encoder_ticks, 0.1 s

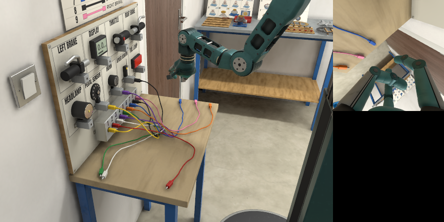R joints 25 20 86 0 -105 35, 501 -262 959, 33 -57 -75, 36 -66 66, 35, tips 0 30 106, 21 12 152, -20 12 152. Torso joints 816. Base. Camera 196 970 1511, 25 -83 -50, -96 -29 0
2337,2276,3023,2044,859,2449,35,0,30,106,21,12,152,-20,12,152,816,0,0,2048

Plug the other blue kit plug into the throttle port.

2330,2302,2866,2046,982,2560,35,0,29,107,21,12,152,-21,12,152,816,0,0,2048
